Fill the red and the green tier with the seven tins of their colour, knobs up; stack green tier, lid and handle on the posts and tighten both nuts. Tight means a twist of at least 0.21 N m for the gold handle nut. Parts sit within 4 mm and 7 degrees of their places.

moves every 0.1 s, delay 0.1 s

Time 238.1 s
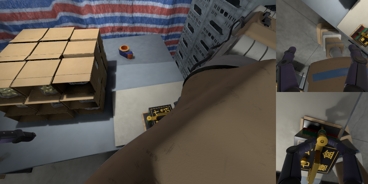C556 R562659317500600500528500404020t500482646i500519646e593545340 L433558249500600500567500574126t500575646i500426647e402487204 E452556

R500498498500560500500
R500498498500557500500t500513495i500481493
R500498498500537500500t500505498i500493498
R500498498500511500500t500499500i500501500
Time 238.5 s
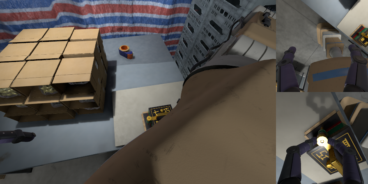C556 R562659317500600500444500417020t500482646i500519646e592545340 L433558249500600500567500574126t500575646i500426647e402487204 E452556

R500498498500478500500t500497500i500503500
R500498498500453500500t500496500i500504500
R500498499500442500500
R500498499500438500500
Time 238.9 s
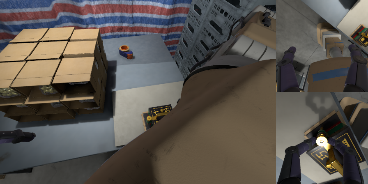C556 R562659317500600500462500407026t500478646i500521646e592545340 L433558249500600500567500574126t500575646i500426647e402487204 E452556

R500499499501438500500t500499500
R500499499501439500500t500505500i500495500
R501499499500439500500i500495500
R501499498500446500500t500505500
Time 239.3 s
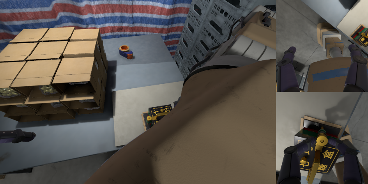C556 R562659317500600500549500413029t500477646i500522646e593545340 L433558249500600500567500574126t500575646i500426647e402487205 E452556

R500499499500488500500t500503499i500496499
R500498499500533500500t500509496i500487495
R500498499500557500500t500515494i500478491
R500498498501561500500t500517493i500475489
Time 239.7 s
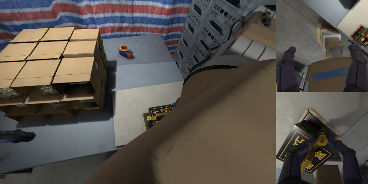C556 R562659317500600499566500425022t500481646i500520647e593545340 L433558249500600500567500574126t500575646i500426647e402487205 E452556

R500498498500561500500t500517493i500475489
R500498498500562500500t500517493
R500498499500562500500
R500498498500556500500t500513495i500481493
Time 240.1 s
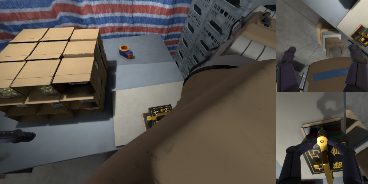C556 R562659317500600500482500402020t500481646i500518646e592545340 L433558249500600500567500574126t500575646i500426647e402487204 E452556

R500498498500536500500t500505498i500494498
R500498498500511500500t500499500i500501500
R500498498500478500500t500497500i500503500
R500498499500453500500t500496500i500504500
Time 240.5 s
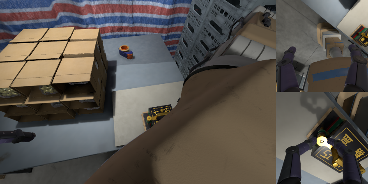C556 R562659317500600500435500424022t500480646i500519646e593545340 L433558249500600500567500574126t500575646i500426647e402487204 E452556

R500498499500441500500
R500499499500438500500
R500499499500439500500
R500499499500438500500t500505500i500496500
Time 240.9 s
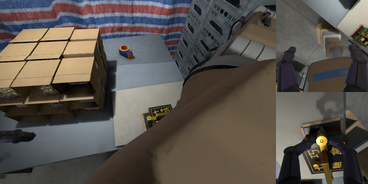C556 R562659317500600500506500400030t500476646i500523646e593545340 L433558249500600500567500574126t500575646i500426647e402487205 E452556

R501498499501438500500
R501498498501447500500i500496500
R501499498500487500500t500501500i500499500
R500499498500533500500t500506498i500491497
